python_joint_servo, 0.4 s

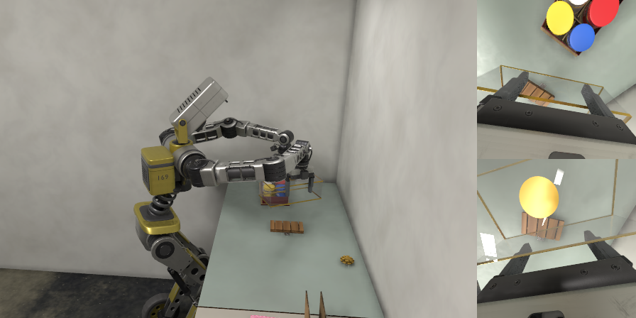R joints 105 44 -101 85 100 -90 -46, 504 -245 171, 0 0 -100, 100 -6 0, 104. L joints 104 -15 -108 40 116 -87 -40, 513 -95 170, 0 0 -100, 100 -6 0, 105. Torso joints 319. Base. Camera -437 -1623 938, 39 85 -35, 91 -42 2
right.servo_j([1.830, 0.770, -1.771, 1.492, 1.750, -1.567, -0.810])
right.gripper.move(0.104)
left.servo_j([1.820, -0.269, -1.889, 0.706, 2.021, -1.513, -0.706])
left.gripper.move(0.105)
torso.move(0.319)
base.move(0.000, 0.000, 0.000)

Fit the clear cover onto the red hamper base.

right.servo_j([1.831, 0.768, -1.770, 1.494, 1.752, -1.567, -0.809])
left.servo_j([1.821, -0.273, -1.888, 0.703, 2.023, -1.513, -0.704])
left.gripper.move(0.104)
base.move(0.000, 0.000, 0.041)
